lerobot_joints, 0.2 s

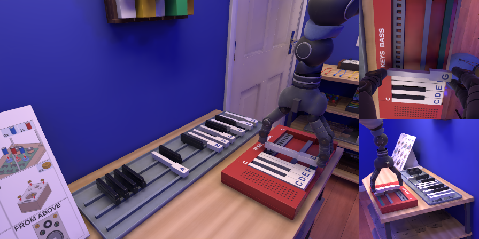R joints 122 44 -125 124 -67 12 -18, 634 -244 81, 0 0 -100, -100 -7 0, 139, tips 0 -81 177, 15 80 178, -15 80 178. Torso joints 577. Base. Camera 442 356 438, 66 -61 -43, -69 -72 -3
{"j1.pos": 122.1, "j2.pos": 43.6, "j3.pos": -125.4, "j4.pos": 124.1, "j5.pos": -67.4, "j6.pos": 11.7, "j7.pos": -18.1, "grip.pos": 91, "thumb_x.pos": 0.0, "thumb_y.pos": -81.4, "thumb_z.pos": 177.2, "index_x.pos": 15.2, "index_y.pos": 80.2, "index_z.pos": 178.3, "middle_x.pos": -15.2, "middle_y.pos": 80.1, "middle_z.pos": 178.4, "t1.pos": 577.4, "forward.pos": 0.0, "left.pos": 0.0, "turn_left.pos": 0.0}

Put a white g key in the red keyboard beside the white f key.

{"j1.pos": 121.4, "j2.pos": 43.7, "j3.pos": -125.5, "j4.pos": 124.2, "j5.pos": -67.2, "j6.pos": 11.0, "j7.pos": -18.2, "grip.pos": 81, "thumb_x.pos": 0.0, "thumb_y.pos": -71.3, "thumb_z.pos": 179.3, "index_x.pos": 15.2, "index_y.pos": 73.0, "index_z.pos": 180.3, "middle_x.pos": -15.2, "middle_y.pos": 72.6, "middle_z.pos": 180.0, "t1.pos": 577.4, "forward.pos": 0.0, "left.pos": 0.0, "turn_left.pos": 0.0}
